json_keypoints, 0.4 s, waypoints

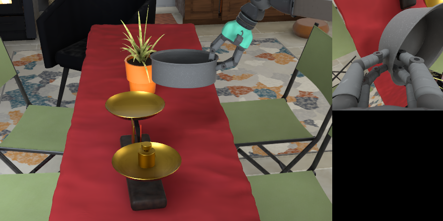R 717 576 207, 21 44 -87, 37 79 49, 0, tips 19 -3 143, 18 9 148, -18 9 147, -18 -6 145. Camera -633 1183 800, 85 -28 -45, -31 -95 1
{"arm": {"points": [692.0, 522.9, 311.9, 712.9, 567.8, 202.2, 720.3, 583.7, 211.9], "thumb": [19.0, -2.5, 143.2], "index": [18.4, 9.5, 147.6], "middle": [-18.4, 9.0, 147.3], "ring": [-18.4, -6.2, 144.8]}}

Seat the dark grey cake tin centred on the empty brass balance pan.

{"arm": {"points": [693.0, 525.0, 349.4, 713.1, 568.1, 238.8, 720.7, 584.4, 248.4], "thumb": [18.0, 9.5, 138.2], "index": [18.4, -27.6, 120.6], "middle": [-18.4, -28.1, 121.2], "ring": [-18.4, 23.8, 126.8]}}
